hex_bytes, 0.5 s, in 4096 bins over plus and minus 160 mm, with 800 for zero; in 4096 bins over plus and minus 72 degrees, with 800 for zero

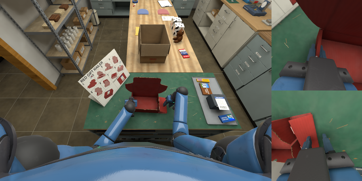R 269 827 372, -21 98 1, 98 21 -6, 40. L -33 818 416, 3 76 65, 100 0 -5, 13. Base. Head 0 58. Camera 850, 0 85 53, 100 0 0

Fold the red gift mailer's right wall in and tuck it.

7FD75589680080080091E800800800800800800FFB800800800800800
